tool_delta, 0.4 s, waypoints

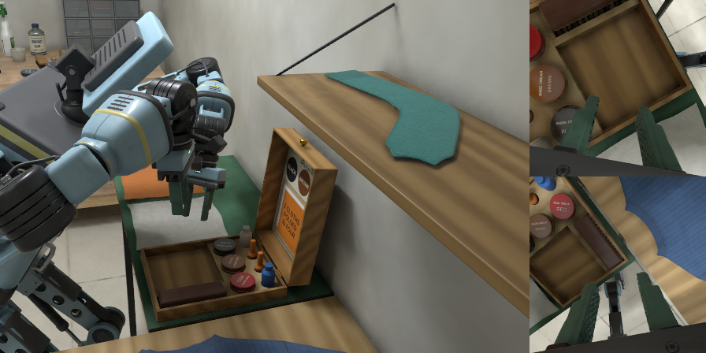R -135 501 883, 6 100 0, -7 0 -100, 40. L -132 660 1109, -12 93 -35, -93 2 36, 40. Base. Camera 799, 3 44 90, 100 -6 0

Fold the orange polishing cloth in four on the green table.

R491479548500504500500 L454524480516491453500
